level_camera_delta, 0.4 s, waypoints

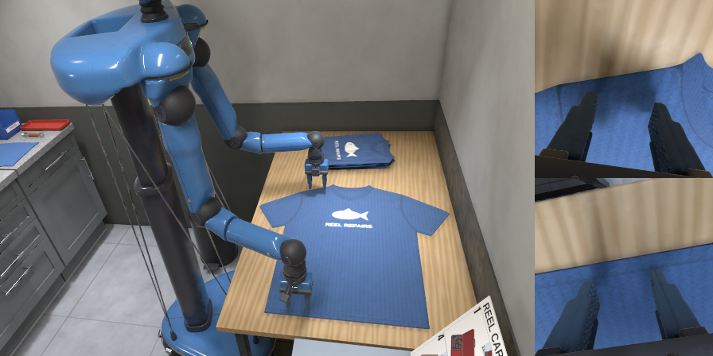R -21 1058 827, 0 100 0, -98 0 19, 51. L 100 1057 1436, 0 100 0, 98 0 -19, 51. Base. Camera 1096, -6 57 82, 99 11 0

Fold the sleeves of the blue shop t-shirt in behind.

R499522500500500500500 L499522500500500500500
